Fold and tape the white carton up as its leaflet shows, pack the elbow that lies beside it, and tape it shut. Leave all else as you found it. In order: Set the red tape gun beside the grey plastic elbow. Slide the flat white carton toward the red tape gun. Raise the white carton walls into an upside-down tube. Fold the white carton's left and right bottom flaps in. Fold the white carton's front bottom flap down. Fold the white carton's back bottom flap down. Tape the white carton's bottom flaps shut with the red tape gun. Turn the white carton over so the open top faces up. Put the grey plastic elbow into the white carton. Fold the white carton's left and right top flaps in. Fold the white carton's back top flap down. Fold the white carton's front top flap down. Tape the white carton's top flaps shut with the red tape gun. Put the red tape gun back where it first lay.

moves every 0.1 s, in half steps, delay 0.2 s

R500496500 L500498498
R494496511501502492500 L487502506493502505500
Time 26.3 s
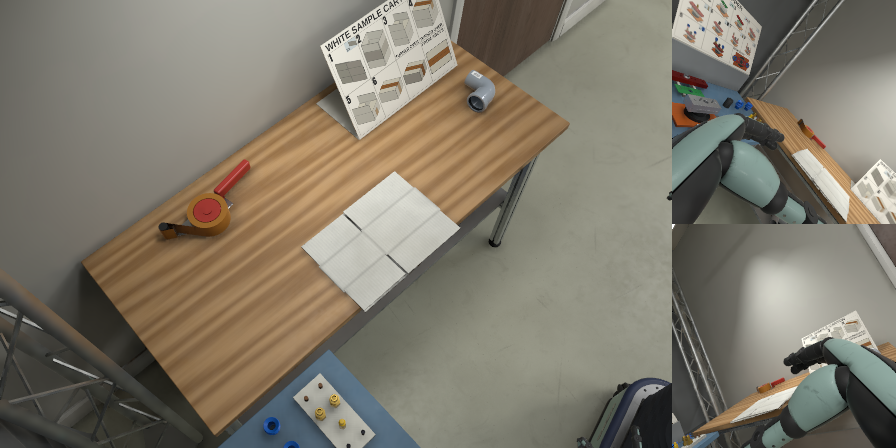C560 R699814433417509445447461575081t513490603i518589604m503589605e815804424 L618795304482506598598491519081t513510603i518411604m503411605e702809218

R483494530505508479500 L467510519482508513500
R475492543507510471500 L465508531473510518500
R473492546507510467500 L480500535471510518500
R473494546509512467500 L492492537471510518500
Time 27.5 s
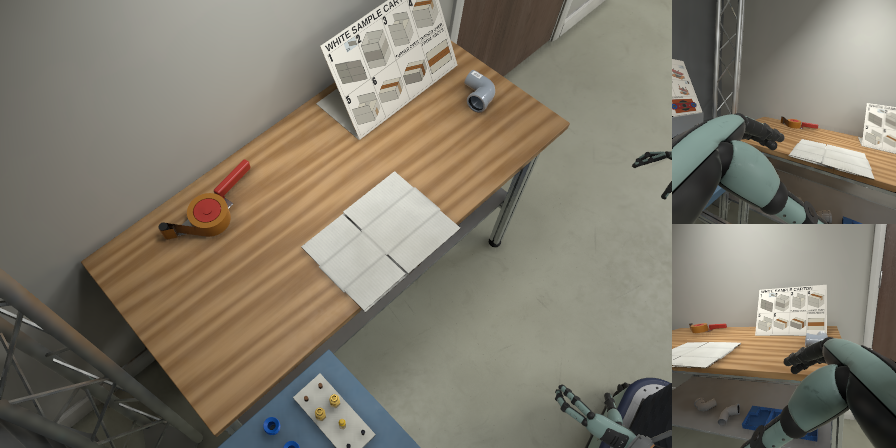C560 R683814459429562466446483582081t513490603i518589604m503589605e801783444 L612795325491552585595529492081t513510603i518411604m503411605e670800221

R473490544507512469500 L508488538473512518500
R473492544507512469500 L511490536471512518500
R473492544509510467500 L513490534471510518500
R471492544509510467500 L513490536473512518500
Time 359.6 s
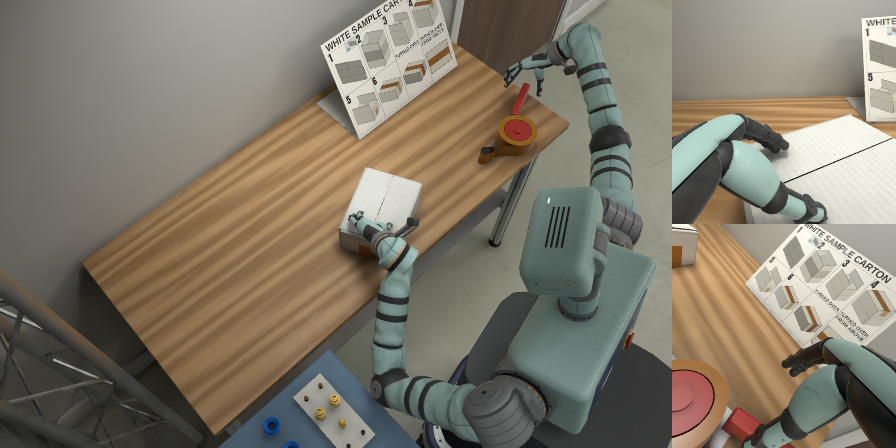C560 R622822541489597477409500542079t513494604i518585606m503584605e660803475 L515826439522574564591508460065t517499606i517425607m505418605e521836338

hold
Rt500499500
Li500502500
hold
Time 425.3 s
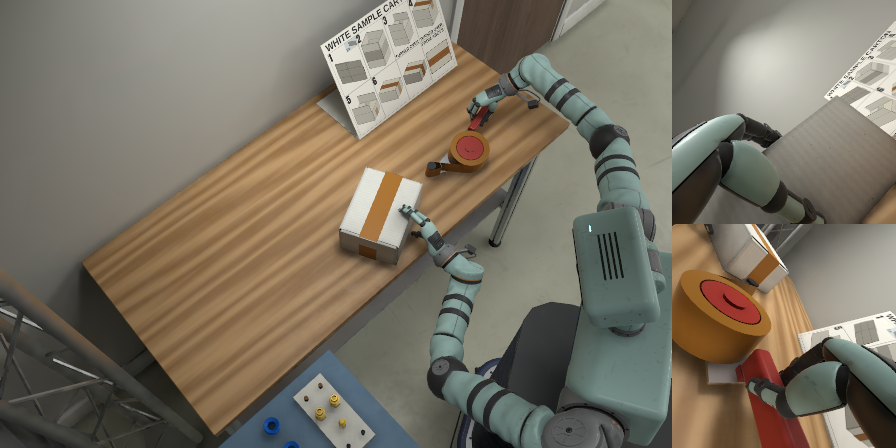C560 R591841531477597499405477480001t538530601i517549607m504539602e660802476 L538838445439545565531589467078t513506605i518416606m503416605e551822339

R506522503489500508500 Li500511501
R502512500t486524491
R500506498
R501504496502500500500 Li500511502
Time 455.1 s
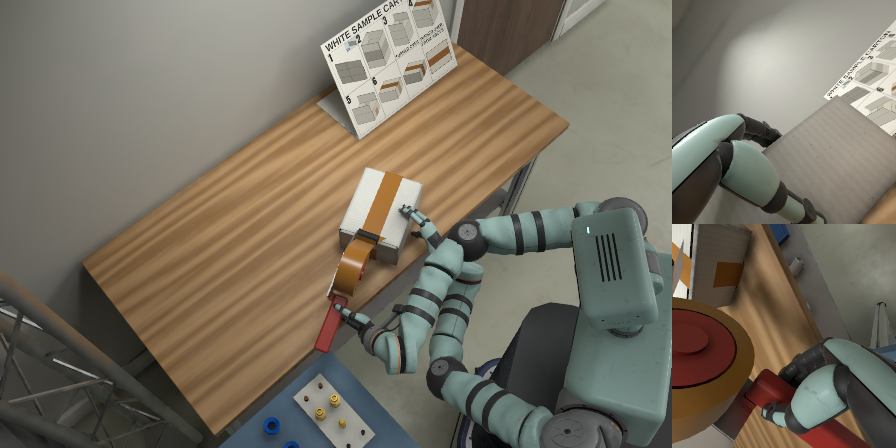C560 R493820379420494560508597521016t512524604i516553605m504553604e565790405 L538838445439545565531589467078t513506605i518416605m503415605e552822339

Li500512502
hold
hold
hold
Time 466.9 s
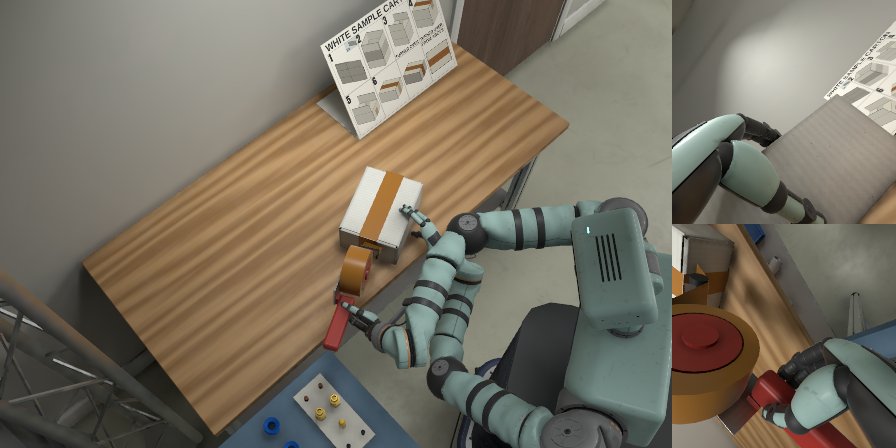C560 R498810376422501563505600506018t511524604i519555606m504553606e564786408 L538838445439545565531589467078t513506605i518415605m504415605e552822339

R508470499e500466502 Lm499516500
Li499517502
hold
hold
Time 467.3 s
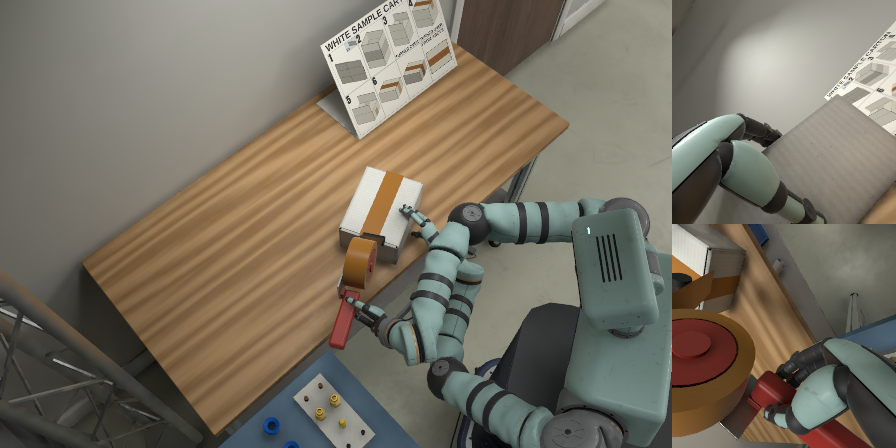C560 R501801375422500563505600506017t510524604i519555606m504553605e564777408 L538838445438545565531590468078t513506605i518415606m504415606e552822339

R493514505502506502500t501525490i498478491 Li499517502
R484530510501510504500
R480536511503510507500 Lm499515499
R478536509503510507500 Li499517502
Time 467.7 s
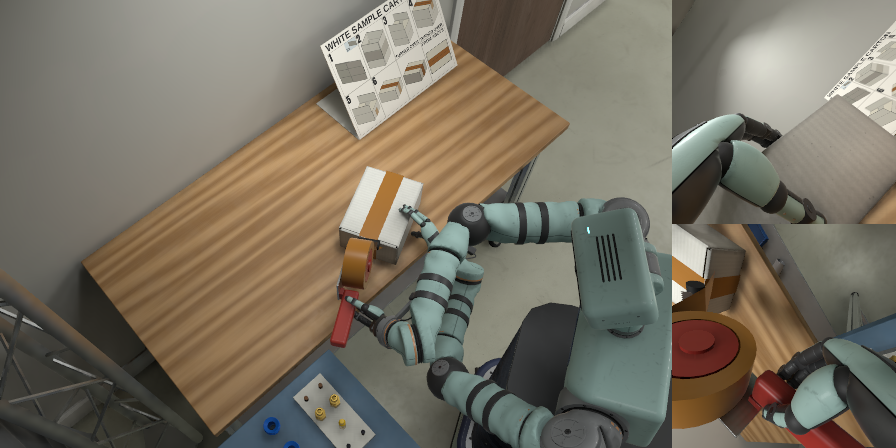C560 R500802376423500564504600506017t511524604i518555606m504553605e564778408 L538838445438545565531590468078t513506605i518416605m503415606e552822339

R482538509503510507500
R486536510503508505500
R490536511502504502500
R494536513 Li499517502
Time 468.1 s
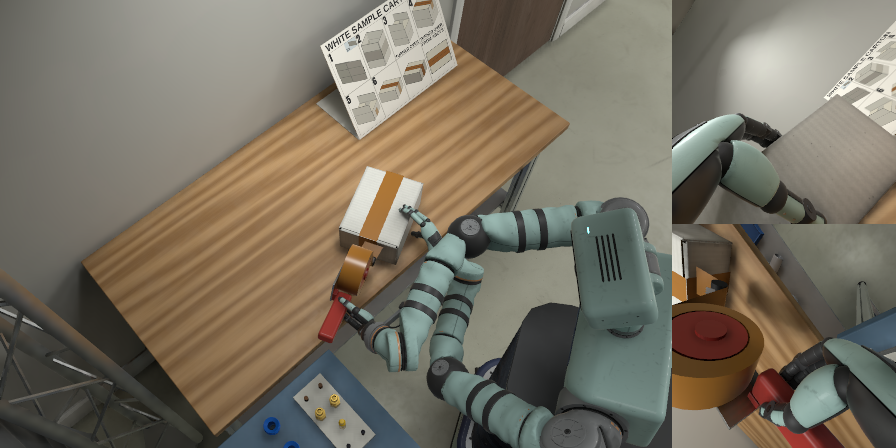C560 R495811378429496571500600506018t514524604i517556606m504552605e564784403 L538838445439545565531589468078t513506605i518415605m503415605e552822339

R496536514
R500534514 Lm500515500
R502516512 Li499517502
R504498511502500498500t496526490m500497499
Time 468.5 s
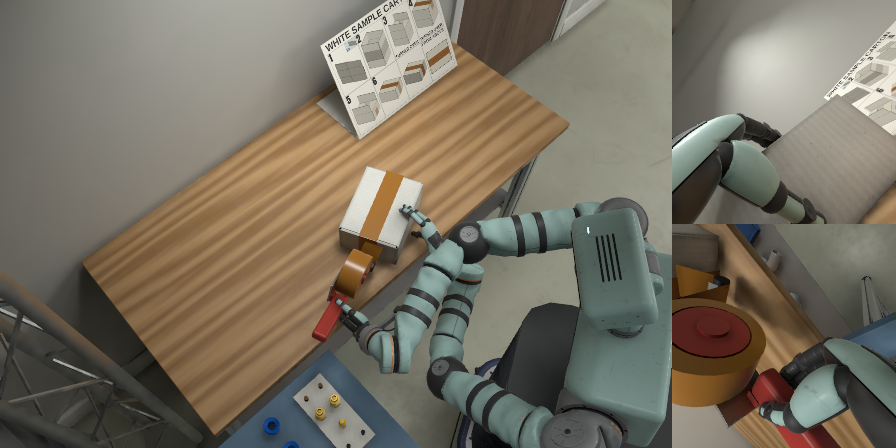C560 R493820381431495572499600506018t514524604i517556606m504552605e564788403 L538838445439545565531589467078t513506605i518415605m503415605e552822339

R505492509504500499500
R505492507507500497500
R503494507513502494500
R501496504519502493500
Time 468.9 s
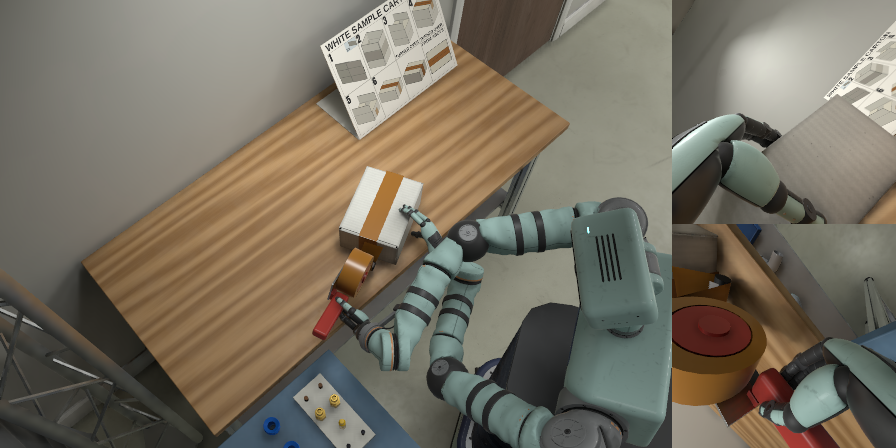C560 R493822383431494572499600507017t515524604i517556606m504552605e564789405 L538838445439545565531589467078t513506605i518416605m503415605e552822339

R502496500522500491500
R504496501524500490500
R504496503524500490500t495525490m500496498
R502496502522500491500
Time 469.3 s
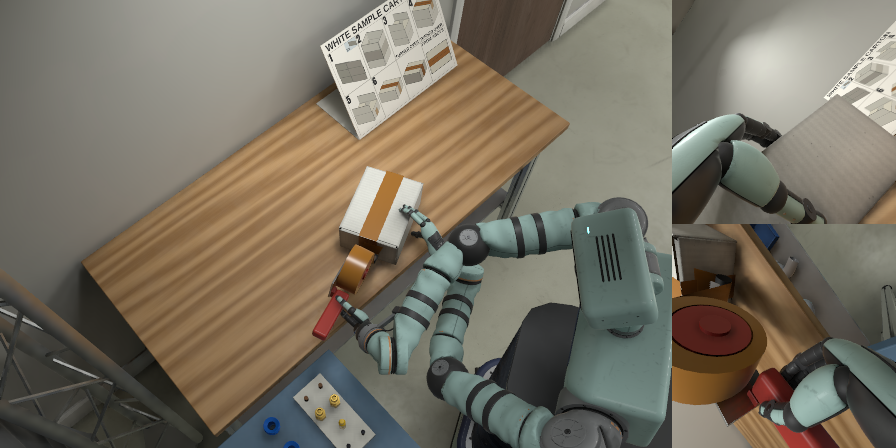C560 R493822384431489571504598518017t515524604i516556606m504552605e565790402 L538838445439545565531589467078t513506605i518415605m503415605e552822339

R502496502515500494500
Lm500515501
Rt493525489
hold
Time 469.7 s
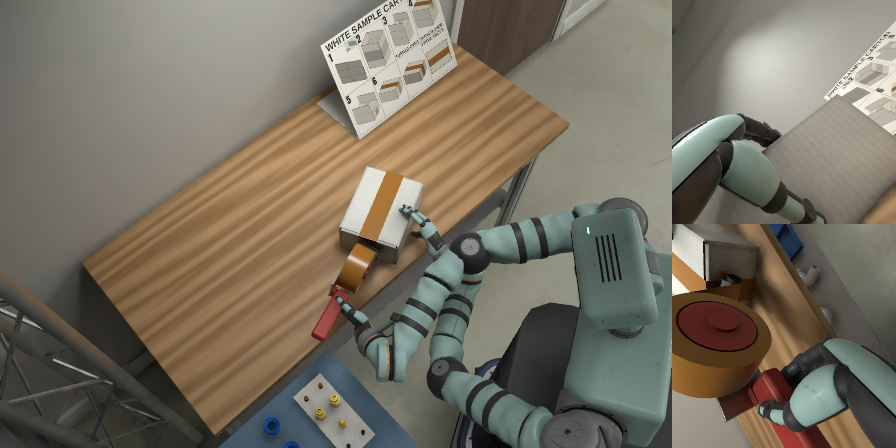C560 R494821384430483569509594532018t515524604i516556606m503551605e565791398 L538838445439545565531589467078t513506605i518415605m504415605e552822339

R502498502 Lm499515500
R502500502
R500500502505500497500
R500502502507500497500t492525489
R500502500507500497500
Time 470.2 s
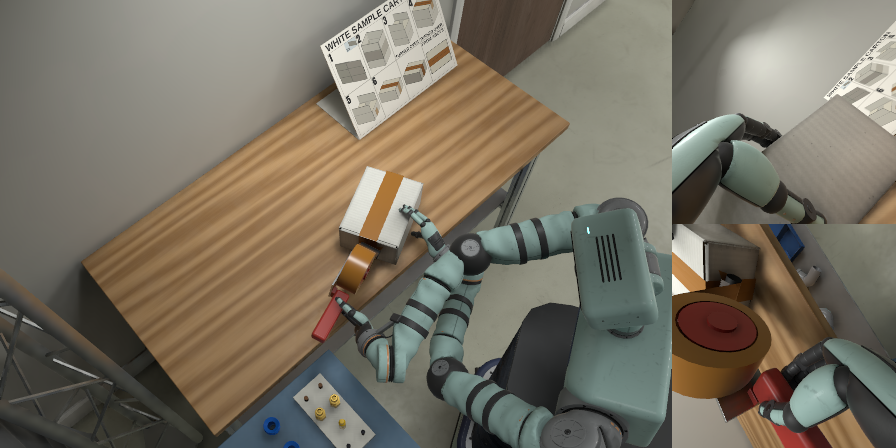C560 R494822384430483569509594532018t515524604i516556606m503551605e565791397 L538838445439545565531589467078t513506605i518415605m503415605e552822339

R500502500507500497500
R500500500
R500500502504500499500t491525489
Li499517503
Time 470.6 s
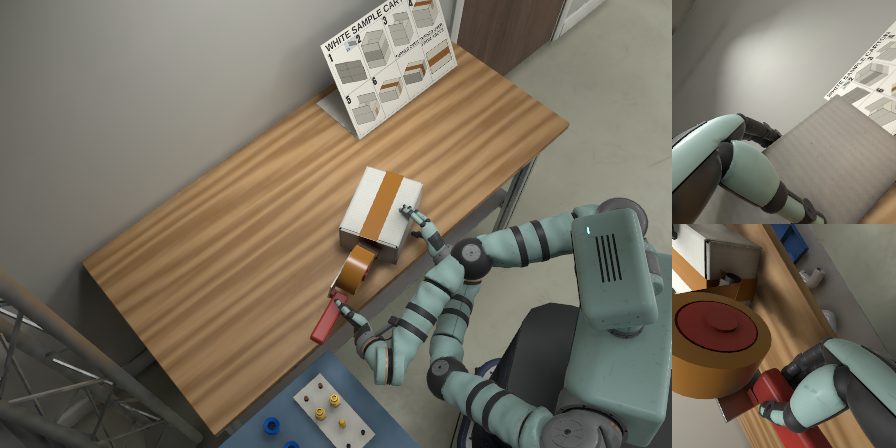C560 R493823383430482569511593535018t515524604i516557606m503552605e566792395 L538838445439545565531589467078t513506605i518415605m503415605e552822339

hold
Lm500515500
Rt492527488i501474490m501495499 Li499517502
R504496503504500499500t492529487i501473489m501495498
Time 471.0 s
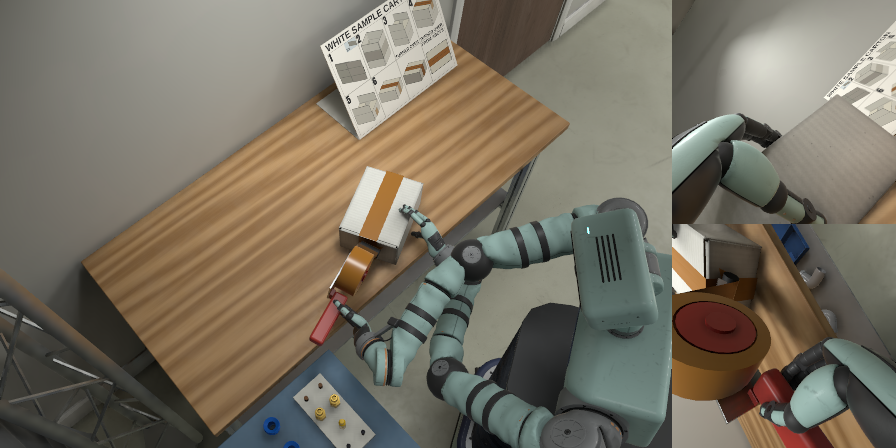C560 R493823383430482569510593536018t514524604i516557606m503552605e566792394 L538838445439545565531589467078t513506605i518415606m503415605e552822339

R504498503i501472488m501494498
R502500502505500497500
hold
R503500505504500499500i500473489
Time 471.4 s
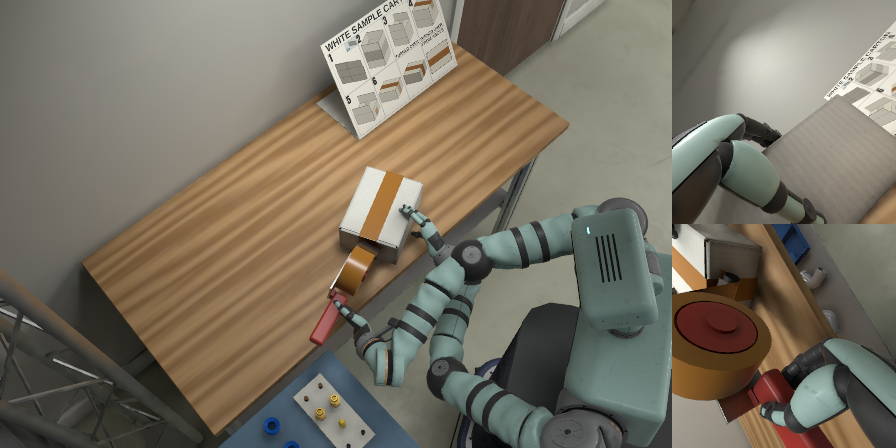C560 R493824383430481568511593536018t513524604i516557606m504552605e566792394 L538838445439545565531589468078t513506605i518415605m504415605e552822339

R503502505
R503502507 Lm499515499
R503502507t492530486i499475490m500495498
hold
